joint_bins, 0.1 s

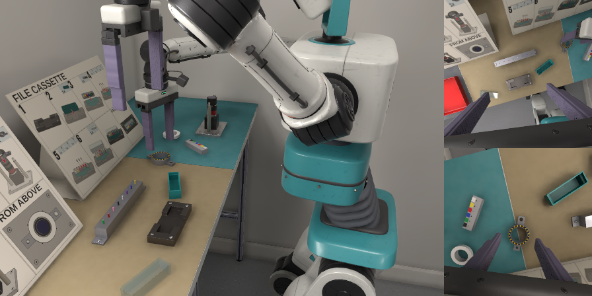R joints 94 6 -93 69 -85 89 75, 516 1 927, 0 0 -100, 21 98 0, 76. L joints -29 134 56 96 130 -100 42, 399 267 1169, 0 0 -100, 0 -100 0, 128. Torso joints 342. Base. Camera 0 879 1404, 31 -84 -44, -94 -35 2

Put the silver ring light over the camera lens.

127 128 127 128 127 127 128 151 128 128 128 128 128 128 128 255 128 128 128 128
